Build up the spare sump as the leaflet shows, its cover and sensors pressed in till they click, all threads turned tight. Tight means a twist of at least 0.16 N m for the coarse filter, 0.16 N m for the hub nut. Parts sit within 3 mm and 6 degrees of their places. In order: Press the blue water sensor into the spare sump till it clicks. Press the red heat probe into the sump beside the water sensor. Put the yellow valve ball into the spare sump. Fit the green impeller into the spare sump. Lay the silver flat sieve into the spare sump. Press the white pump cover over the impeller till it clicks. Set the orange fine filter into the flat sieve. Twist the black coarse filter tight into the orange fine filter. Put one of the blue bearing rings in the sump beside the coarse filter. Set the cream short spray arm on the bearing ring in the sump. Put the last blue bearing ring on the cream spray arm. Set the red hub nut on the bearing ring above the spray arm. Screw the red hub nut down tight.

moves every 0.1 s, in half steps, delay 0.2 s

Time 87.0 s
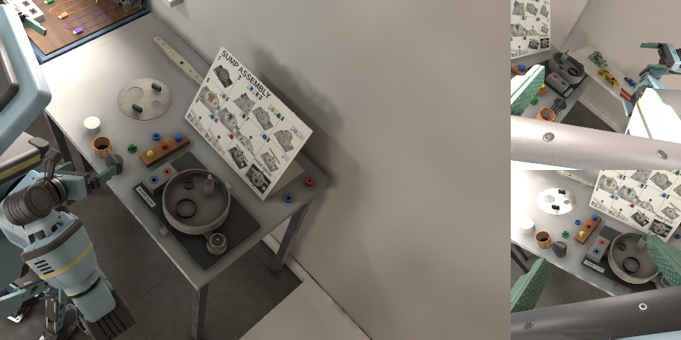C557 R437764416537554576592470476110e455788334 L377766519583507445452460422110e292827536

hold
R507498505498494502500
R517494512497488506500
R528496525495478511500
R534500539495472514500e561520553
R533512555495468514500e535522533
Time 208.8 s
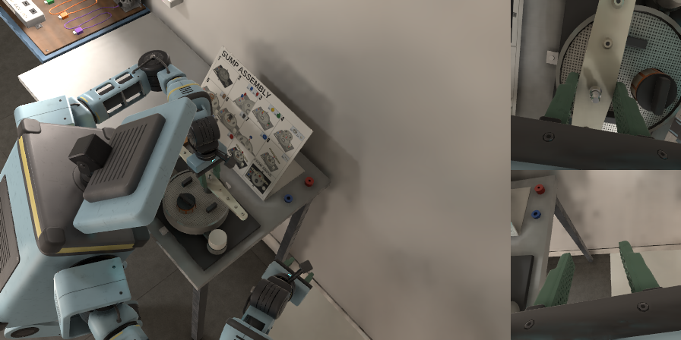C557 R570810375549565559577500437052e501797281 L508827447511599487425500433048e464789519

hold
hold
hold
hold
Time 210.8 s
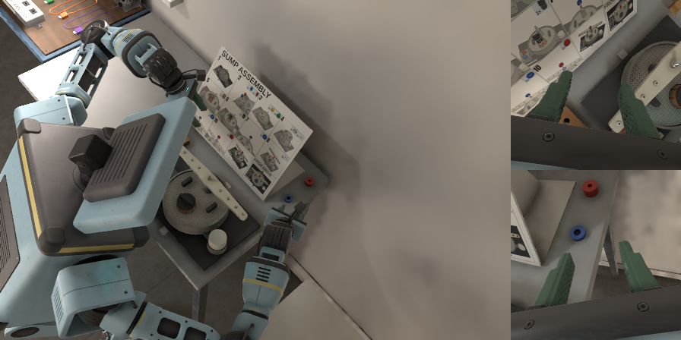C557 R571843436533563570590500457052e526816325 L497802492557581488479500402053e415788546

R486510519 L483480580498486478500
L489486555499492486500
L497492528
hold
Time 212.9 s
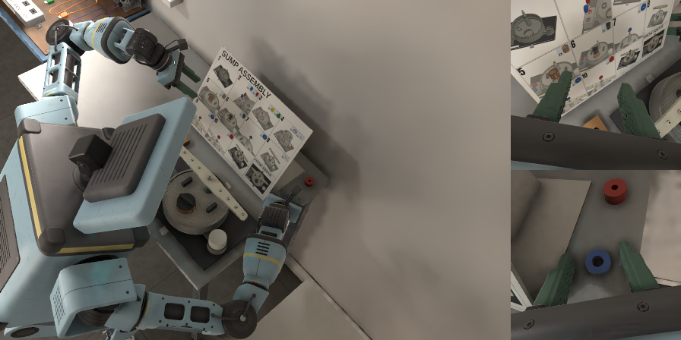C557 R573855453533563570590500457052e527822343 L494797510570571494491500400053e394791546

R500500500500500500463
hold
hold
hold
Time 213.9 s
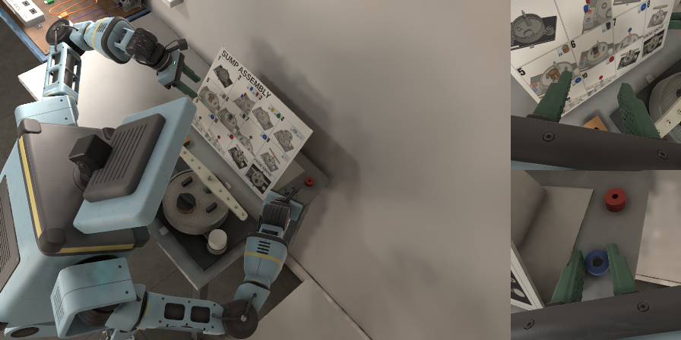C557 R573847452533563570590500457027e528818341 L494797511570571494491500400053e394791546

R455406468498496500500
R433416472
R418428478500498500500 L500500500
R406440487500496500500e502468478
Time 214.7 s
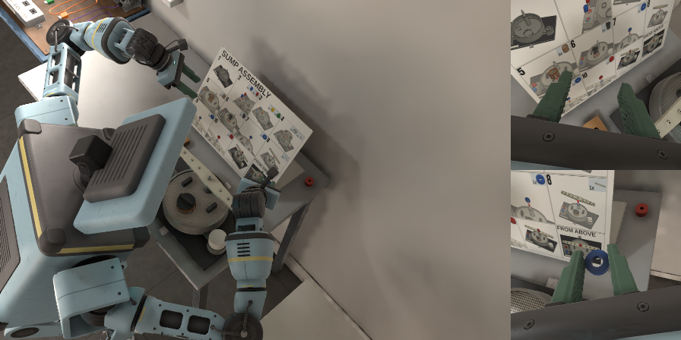C557 R544815444532563571591499460027e530803331 L494797510571571494491500400053e394791546

R391478512500496500500
R389490516e506482546
R393502516500498500500
R417514514500498500500
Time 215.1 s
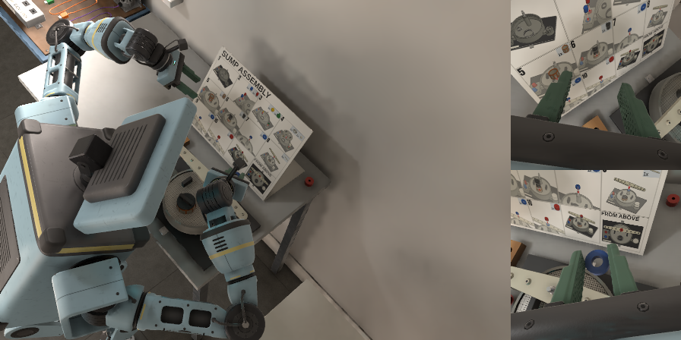C557 R520811446530563572592500462027e531800338 L494797510570571494491500400053e394791546

R443522509
R472516505500498502500
hold
hold
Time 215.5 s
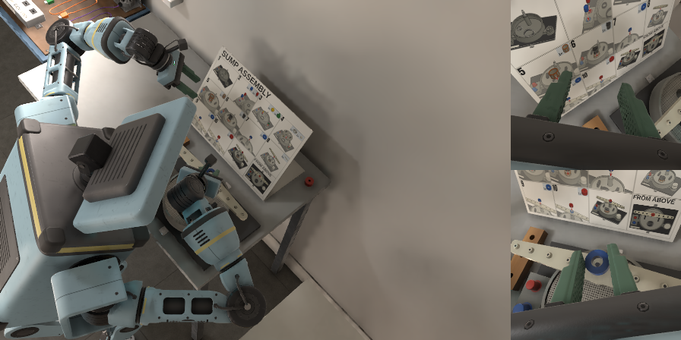C557 R507814448529563572593500463027e531801346 L494797510570571494491500400053e394791546

hold
hold
R502504502
R504508504
R505510506
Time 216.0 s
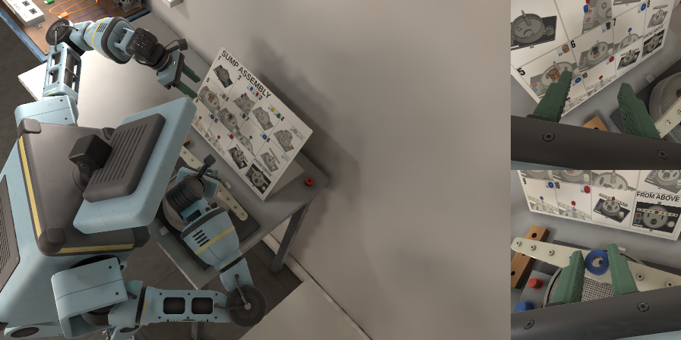C557 R507814448528563572593500463027e531801346 L494797510570571494491500400053e394791546

R503510506
R502510504
R502510502
R502512500
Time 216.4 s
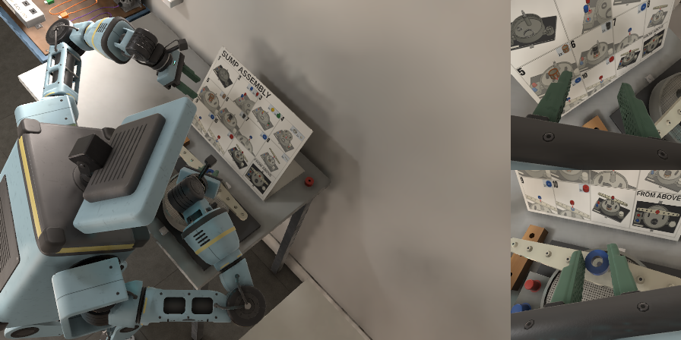C557 R508816449528563572593500463027e531802346 L494797510570571494491500400053e394791546

R500512500
R500512500
R500510500
R500512500
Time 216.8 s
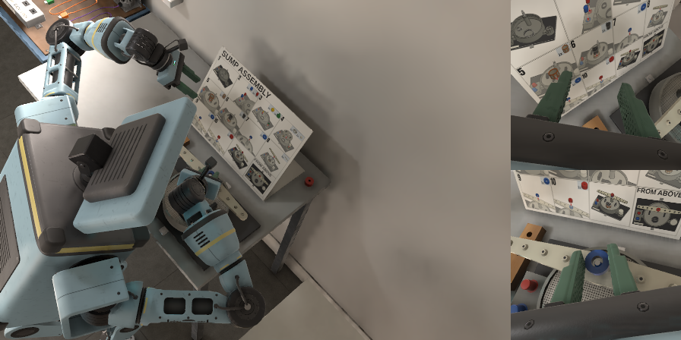C557 R508819449528563572593500463027e531804346 L494797510570571494491500400053e394791546

R500512500
R500512500
R500512500
R500510500
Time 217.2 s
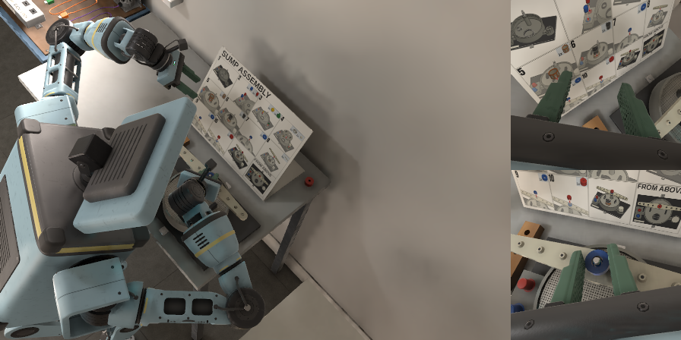C557 R508821449528563572593500463027e531806345 L494797510570571494491500400053e394791546

R500510500
Re500496498
R500500500500500500500
Re500502502
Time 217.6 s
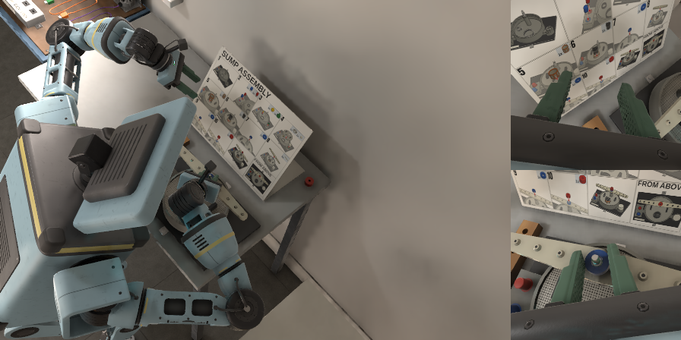C557 R508822449528562573593500463027e531807345 L494797510571571494491500400053e394791546

hold
hold
hold
hold
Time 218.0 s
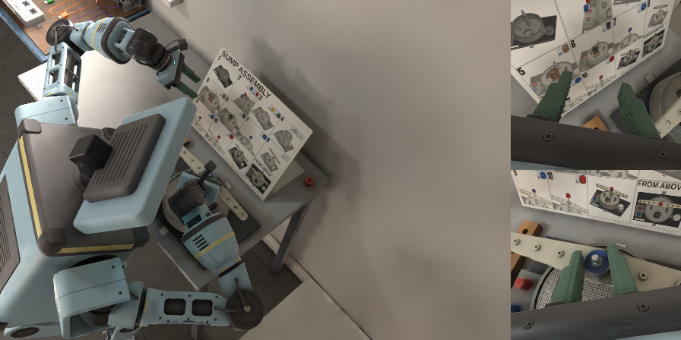C557 R508822449528563573593500463027e531807345 L494797510571571494491500400053e394791546

R500500500500500500514
hold
hold
hold
hold
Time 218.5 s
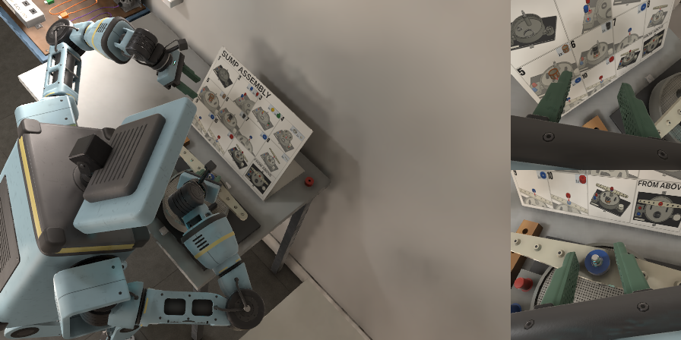C557 R508822449528563573593500463041e531807345 L494797510570571494491500400053e394791546

R500500500498500500500
hold
R500500500500500500500
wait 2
R502486500
R502468500
R524450502502500500500
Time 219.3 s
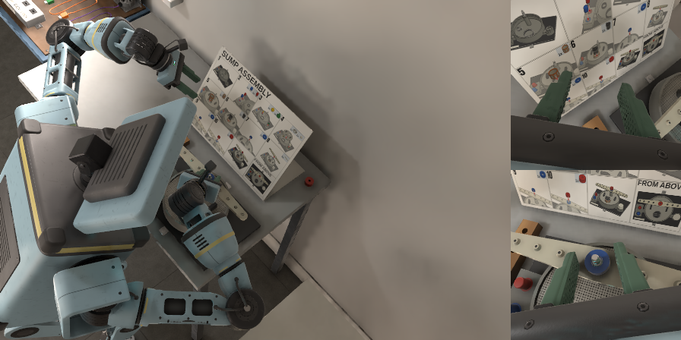C557 R508822449528563572593500463041e531806345 L494797510570571494491500400053e394791546

R554442501
R582456498504500498500
R596484497506502497513
R604508494e496512456
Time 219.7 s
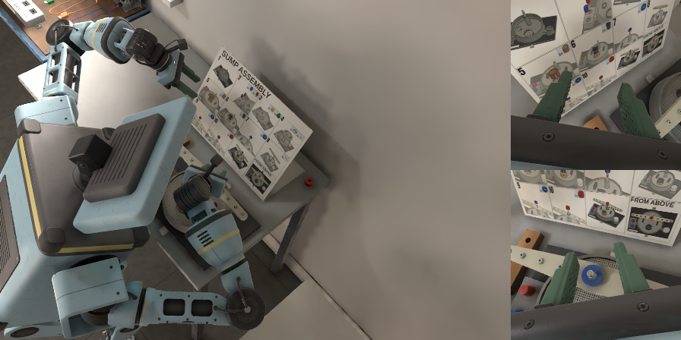C557 R516812450529562573593500463041e531801342 L494797510571571494491500400053e394791546

R604518494504500498500e494512460
R602526493
R598534493
R600538493502500500500
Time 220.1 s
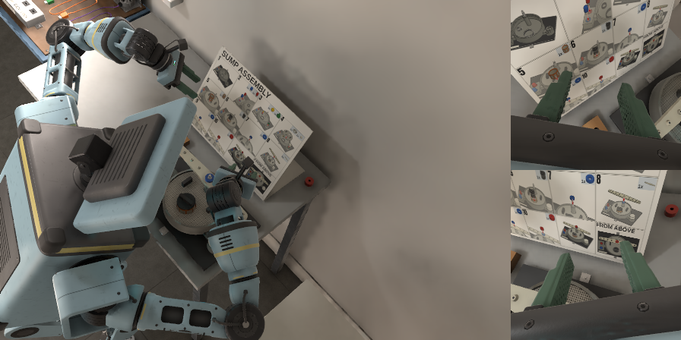C557 R537813449530559575593500463054e530804334 L494797510571571494491500400053e394791546

R596540493
R594546495502498500500
R590552500e499516508
R587558506500498498500
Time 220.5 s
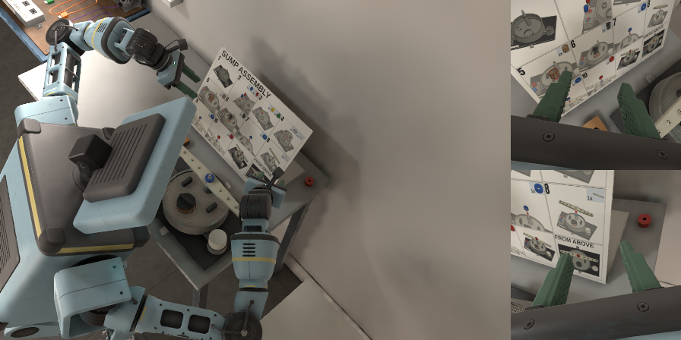C557 R558822447529559575593500464054e529809332 L494797510570571494491500400053e394791546

R582562515500498498500
R575566527500498500500
R566568540500498500500
R548558542498498500500
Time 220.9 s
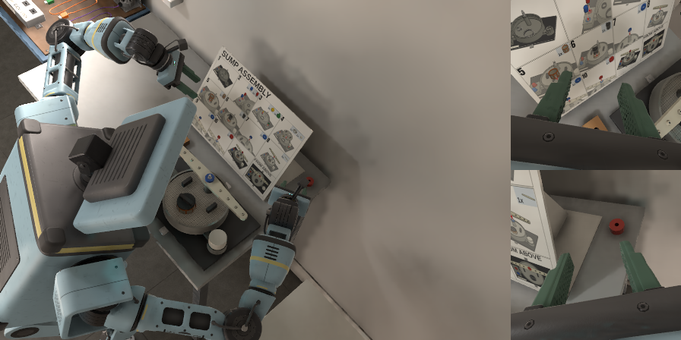C557 R577834449528559576594500465054e529814340 L494797510570571494491500400053e394791546

R532544537
R516522523
R505510510
hold
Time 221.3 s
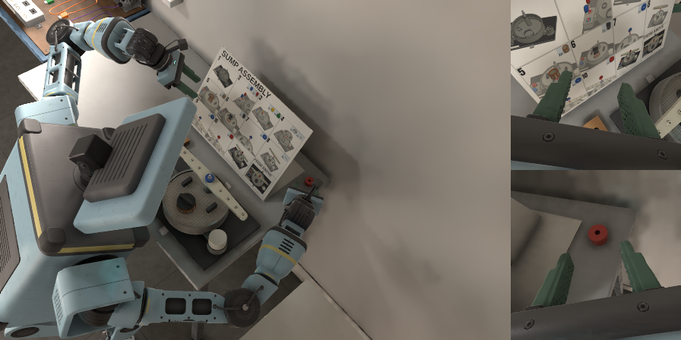C557 R586845457527559576594500467054e528817352 L494797511570571494491500400053e394791546

hold
R503504508
R506512518
R509520529
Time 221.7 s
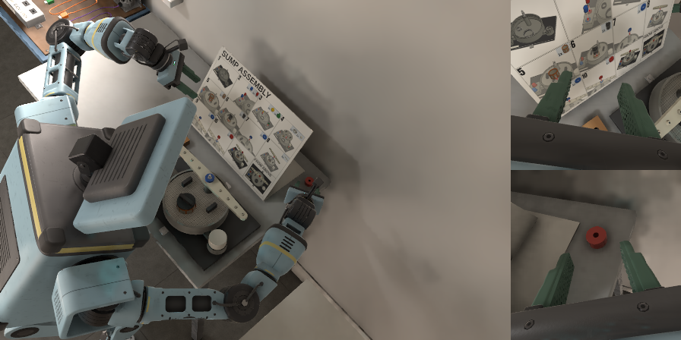C557 R587846458527559576594500466054e528817353 L494797510570571494491500400053e394791546

R511526535
R513526537502500500500
R513526537
R511522529500500500500
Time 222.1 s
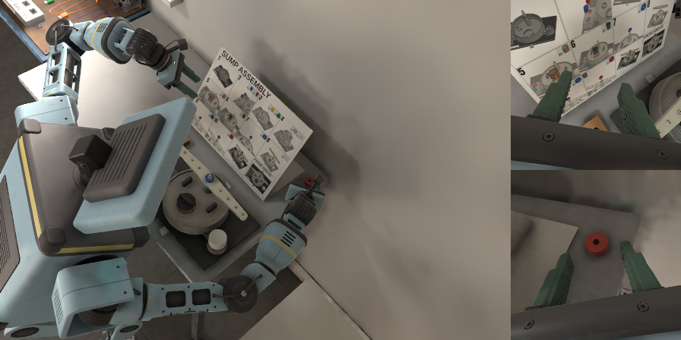C557 R589850464527559576594500467054e526818363 L494797510570571494491500400053e394791546

R506514520
R503506508
hold
hold
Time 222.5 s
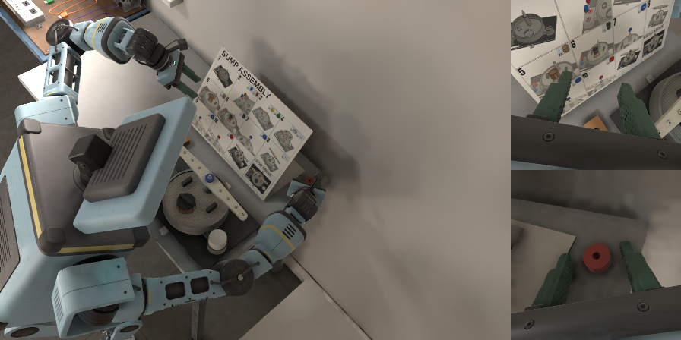C557 R591854470527559576594500467054e524818370 L494797511570571494491500400053e394791546

R502500500500500500469
hold
hold
hold
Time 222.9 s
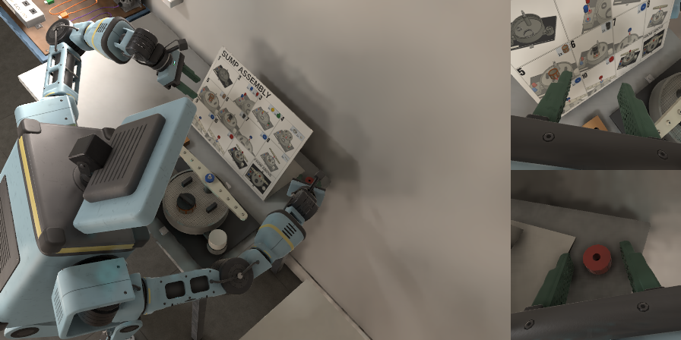C557 R591854469527559576594500467041e524818371 L494797510570571494491500400053e394791546

hold
hold
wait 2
R500484500
R498464496
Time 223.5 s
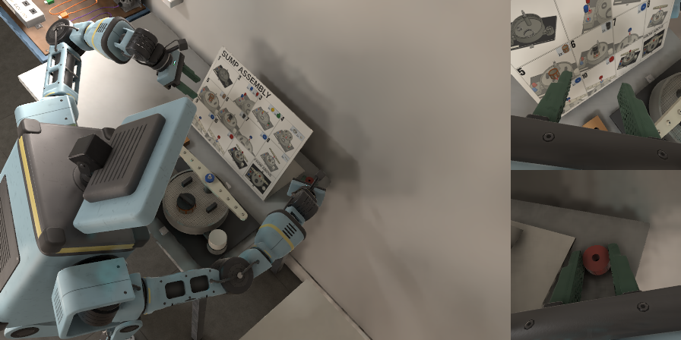C557 R591854470527559576594500467028e524818371 L494797510570571494491500400053e394791546

R492442479500498500500
R482428457500496500500
R465426443500494500500
R444434441500494500500
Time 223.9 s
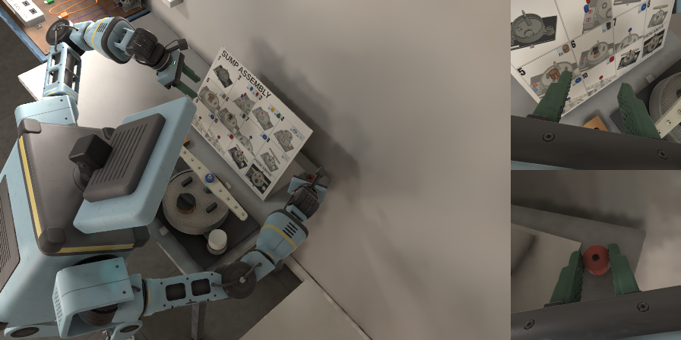C557 R589843465526559576595500468028e528814362 L494797511571571494491499400053e394791546

R433440444500494500500
R427442445500492502500
R421448449500492502500
R416452456500494500500
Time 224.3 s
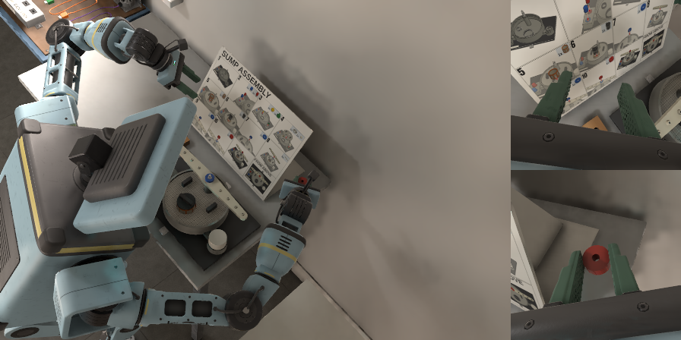C557 R576830453523559578596500472028e530811342 L494797510571571493491499400053e394791546

R410456462498494500500e494478436
R406458467e493478446
R403464471500494502500e494480458
R401470477
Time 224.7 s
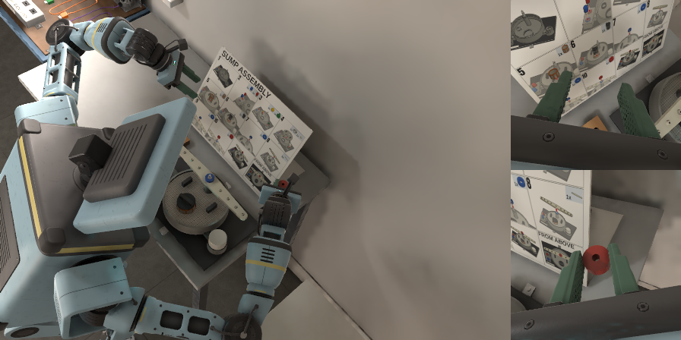C557 R555819443520559578597500475028e529807328 L494797510571571494491499400053e394791546

R398474483500496500500
R396474488500496500500
R395482492498494500500
R395486494
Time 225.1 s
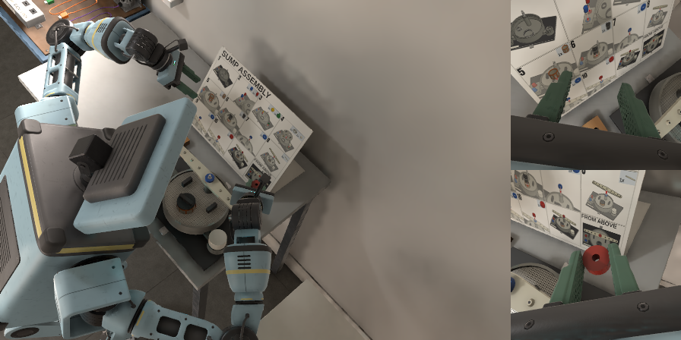C557 R536815440518559579597500478028e528804322 L494797510571571494491500400053e394791546

R393492498500496500500e505488514
R398498503
R418504506500496502500
R442508507
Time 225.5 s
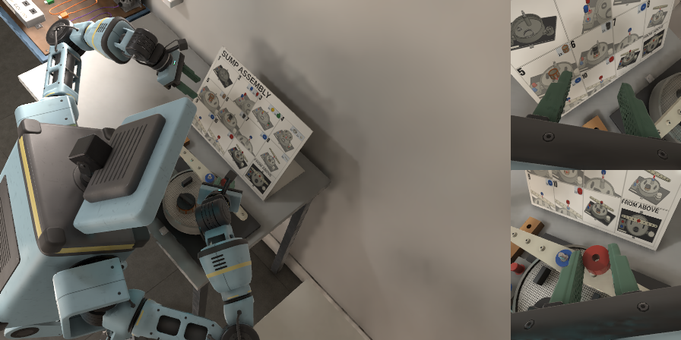C557 R513813439516559579598500480028e529802326 L494797510571571494491500400053e394791546

R472506505500498500500
hold
R500500500
R500500500
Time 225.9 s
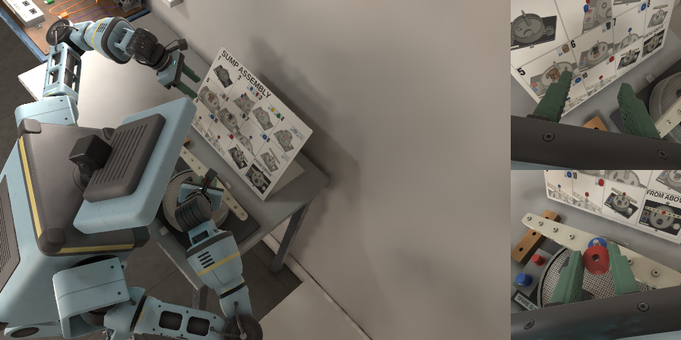C557 R506814440515559579598500481028e529803329 L494797510570571494491500400053e394791546

hold
R500502504
R501502508
R503502512
R503502512
R501504510
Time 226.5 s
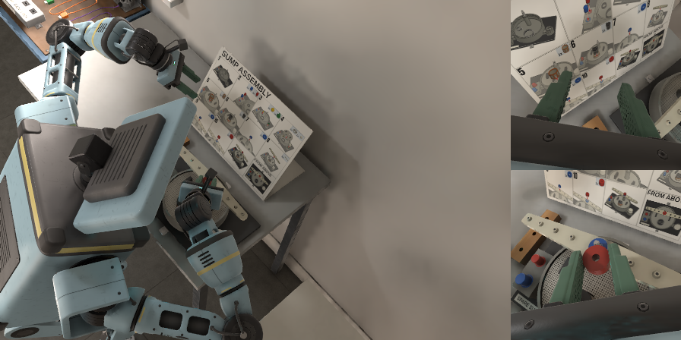C557 R506814441515559579598500481028e530804331 L494797510570571494491500400053e394791546

R501504510
R503502510
R503502510
R501502510
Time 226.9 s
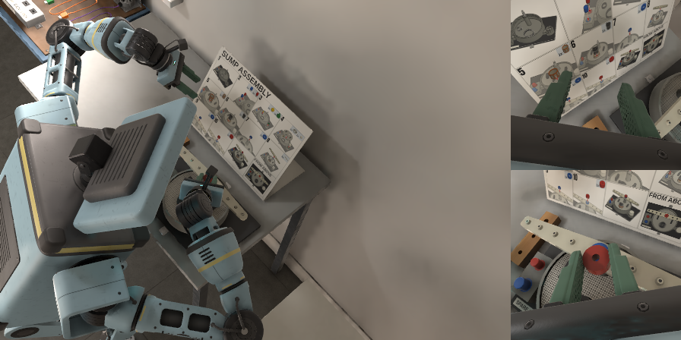C557 R506815443515559579598500481028e530804333 L494797510570571494491500400053e394791546

R501502510
R501502512
R503502512
R503502510
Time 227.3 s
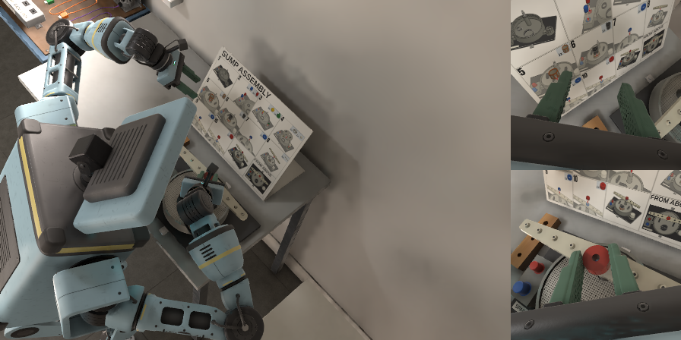C557 R507815446515559579598500482028e530805335 L494797510570571494491500400053e394791546

R501502510
R501502510
R503504508
R502508504
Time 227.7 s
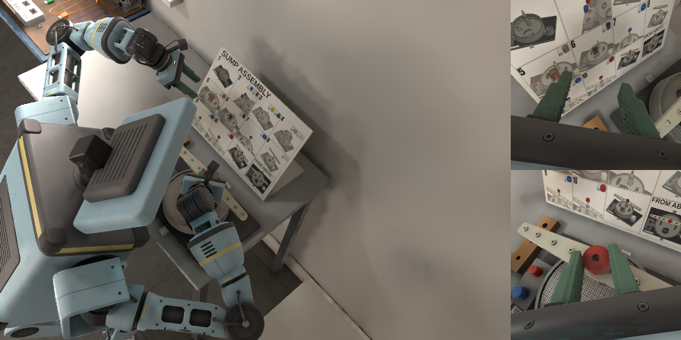C557 R507816448515559579598500482028e530805337 L494797510570571494491500400053e394791546

R500510502
R498510502
R498510500
R500512500
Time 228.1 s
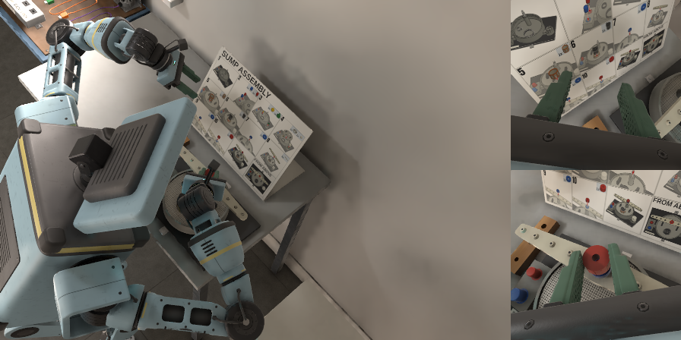C557 R507817449515559579598500481028e530806338 L494797510570571494491500400053e394791546

R500512500e500500496
hold
R500500500e500504502
hold
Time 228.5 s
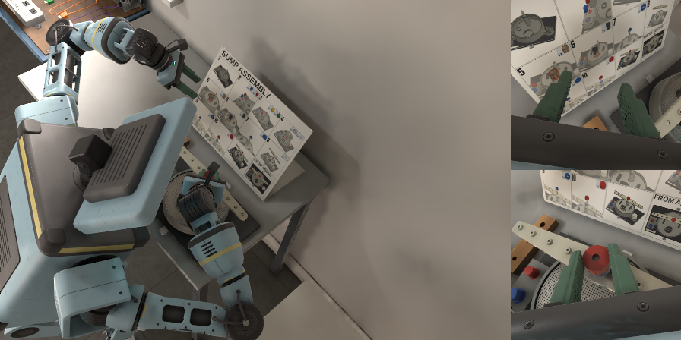C557 R507819449515559580598500481028e530807337 L494797510570571494491500400053e394791546

hold
hold
hold
hold
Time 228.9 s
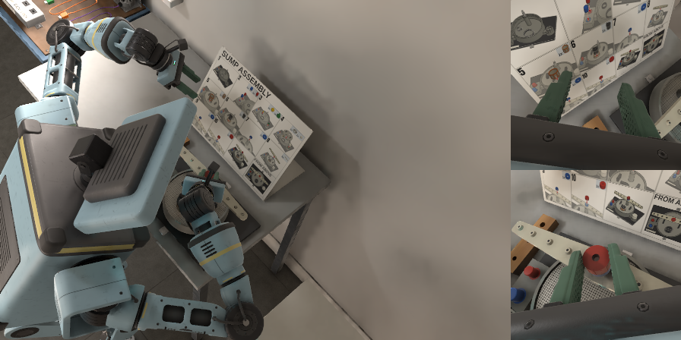C557 R507819449515559580598500481028e530808338 L494797510571571494491500400053e394791546

R500500500500500500515
hold
hold
hold
hold
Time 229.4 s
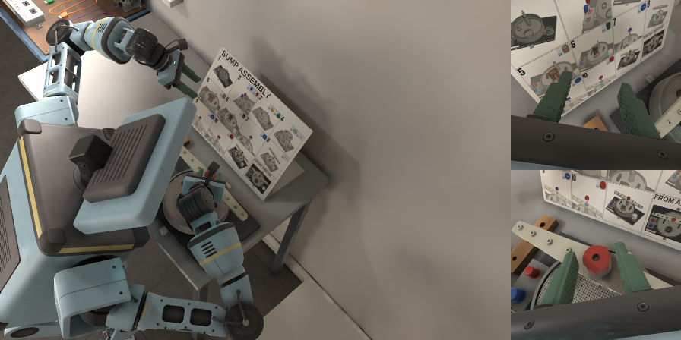C557 R507819449515559580598500481043e530808338 L494797510570571494491500400053e394791546

hold
R500482500 L502502474501494508500
R503462492 L505506443499488516500
R518458460498500500500 L508514415500482524500
R535462426 L506524397499476530500
R544474408496500500500e478476394 L510528389499472532500e651460466
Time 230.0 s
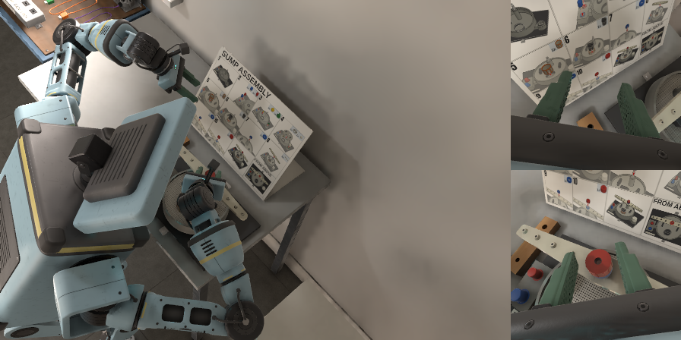C557 R509813446515559579598500481043e530804335 L495799500563578499499499400053e408789546

R545484403e467482387 L512532392497468532500
R545490401496502500500e457490385 L514530394493460533500e640448433
R545496401e450496390 L520528394489454533500e621430422
R547496401496502500500e440494395 L526522395487446533500e606430408
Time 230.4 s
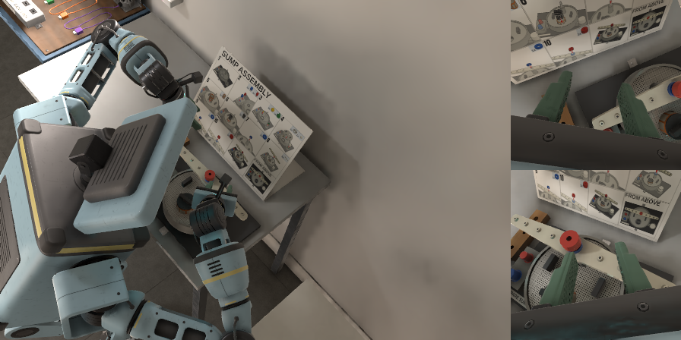C557 R517809428515561578598500481043e524800311 L497805480544589508519500402053e440780536

R547498399e435492404 L531516399483440534500e590440407
R545498401498502500500 L532514409479436530500e572458415
R543500402496502500500 L531514423476436526500e556484433
R545498401496502500500 L523514446478446520500
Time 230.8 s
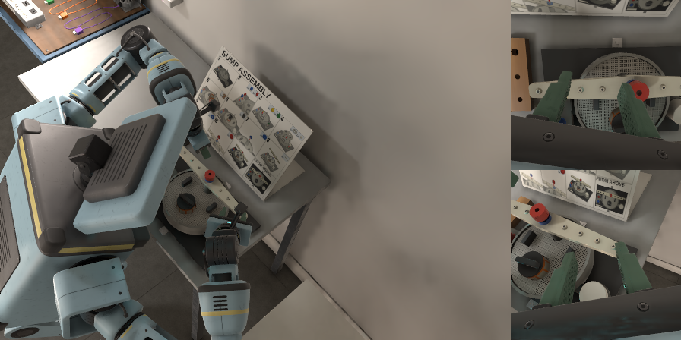C557 R527808407516562576598500479043e510799290 L502809459516598511557500418053e460767517

R545500401498502500500 L513514469483462514500
R543500404498502500500 L507508485490480505500
R539498404498504500500
R531498421
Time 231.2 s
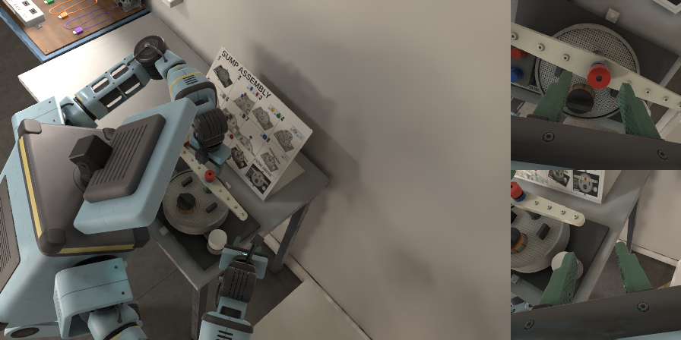C557 R537808385517564575597500478043e494796276 L507811449500600501582500443053e466768511

R523498446498502500500
R514500473
R505500491
hold
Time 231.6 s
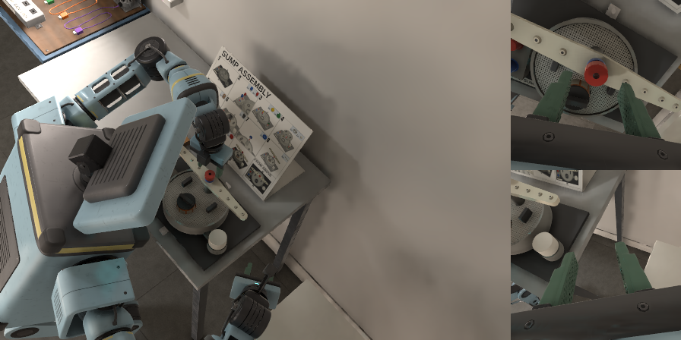C557 R543807370519564574597500476043e486794272 L507812448500600500583500444053e465768511

hold
L500516500
L500534500
L500542500
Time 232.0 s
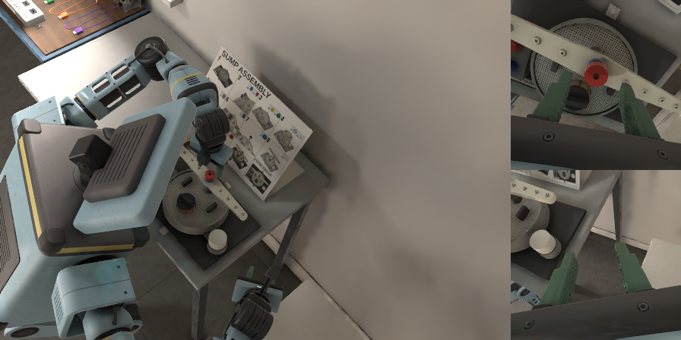C557 R543807370519565574597500476043e486794272 L507813448501600500583500444053e466769512

L500538500
L500522500
hold
L500500500
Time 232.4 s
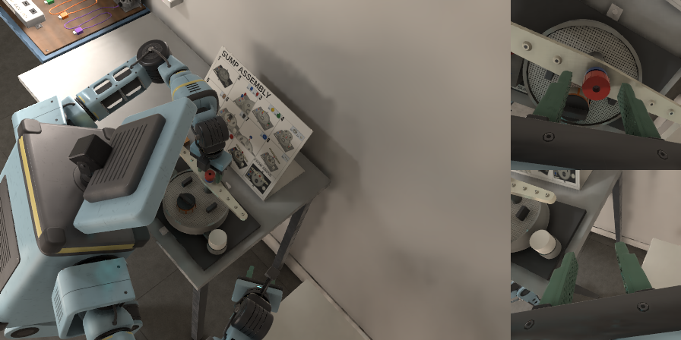C557 R543807370519565574597500476043e486794272 L507820448500600500583500444053e466772512

L500500500500500500470
hold
hold
hold
hold
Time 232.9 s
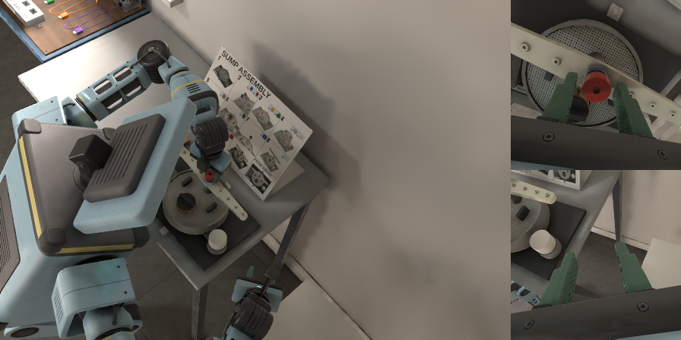C557 R543807370519565574597500476043e486794272 L507820448501600500583499444030e466772512

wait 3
L500500500500546502500
L500500500500592502500
L500500500502610502500
L500500500502612500500
